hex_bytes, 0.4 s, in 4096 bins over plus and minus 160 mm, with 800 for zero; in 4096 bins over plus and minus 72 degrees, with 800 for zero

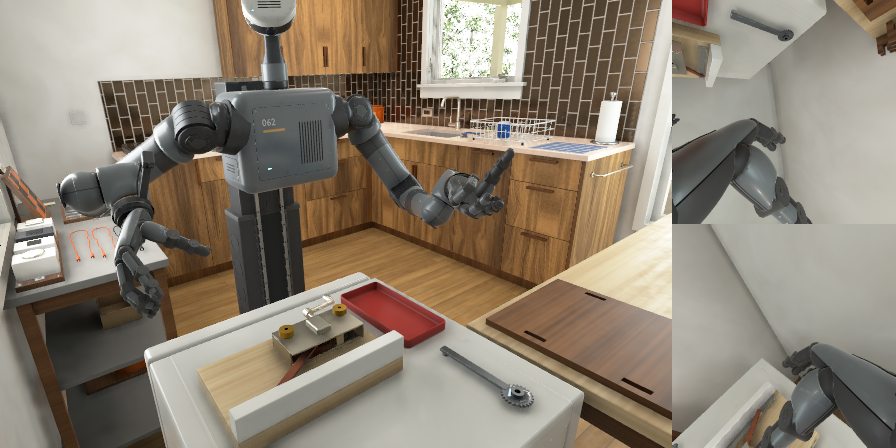R -253 270 566, 83 53 -19, -35 21 -91, 96, tips 17 -13 122, 29 106 124, 6 107 125, -18 107 121. L 273 171 682, 28 -69 -67, 48 -51 72, 96, tips 17 13 122, 29 -106 123, 6 -107 125, -13 -40 67. Camera 482, -1 33 94, 100 4 0

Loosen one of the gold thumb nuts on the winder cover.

800800800800800800000800800800800800800800800800800800800CA942C749899BEE557000800800800800800800800800800800800800
